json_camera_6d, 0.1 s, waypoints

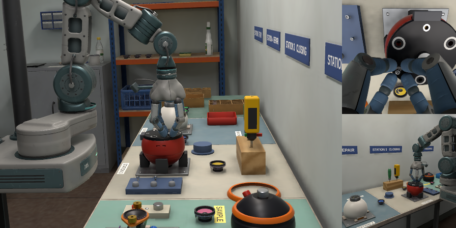R -7 50 1421, 4 98 20, 76 -16 64, 17, tips 0 -18 157, 18 0 157, 0 18 157, -18 0 157. Base. Camera 467, -4 -98 -20
{"arm": {"position": [-0.007, 0.050, 1.421], "rotation": [-0.655, -0.129, 0.745, 0.755, -0.161, 0.636], "gripper": 0.017, "thumb": [0.000, -0.018, 0.157], "index": [0.018, 0.000, 0.157], "middle": [0.000, 0.018, 0.157], "ring": [-0.018, 0.000, 0.157]}, "base": [0.000, 0.000, 0.000]}

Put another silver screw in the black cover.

{"arm": {"position": [-0.007, 0.050, 1.421], "rotation": [-0.658, -0.126, 0.743, 0.752, -0.162, 0.639], "gripper": 0.020, "thumb": [0.000, -0.019, 0.157], "index": [0.020, 0.000, 0.157], "middle": [0.000, 0.019, 0.157], "ring": [-0.019, 0.000, 0.157]}, "base": [0.001, 0.000, 0.000]}
